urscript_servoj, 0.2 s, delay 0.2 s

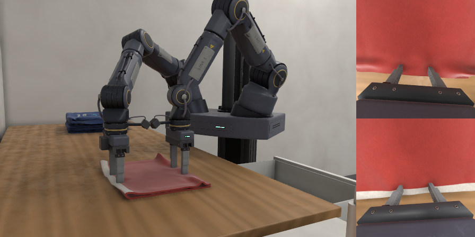R joints -10 76 1 54 -26 56 -121, 621 -61 818, 0 0 -100, 54 84 0, 68. L joints -22 61 -7 98 -27 31 10, 454 46 819, 0 0 -100, -53 -85 0, 67. Torso joints 569. Base. Camera 1254 544 1086, -84 -53 -12, -53 85 1
servoj([-0.1772, 1.3333, 0.0212, 0.9358, -0.4454, 0.9819, -2.1189]) # right
rq_move(98) # right
servoj([-0.3829, 1.0660, -0.1159, 1.7048, -0.4647, 0.5344, 0.1775]) # left
rq_move(100) # left
set_torso([0.569])
set_base([0.000, 0.000, 0.0000])

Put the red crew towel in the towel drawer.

servoj([-0.1760, 1.3401, 0.0209, 0.9326, -0.4457, 0.9792, -2.1187]) # right
rq_move(122) # right
servoj([-0.3817, 1.0714, -0.1173, 1.7046, -0.4656, 0.5293, 0.1778]) # left
rq_move(123) # left
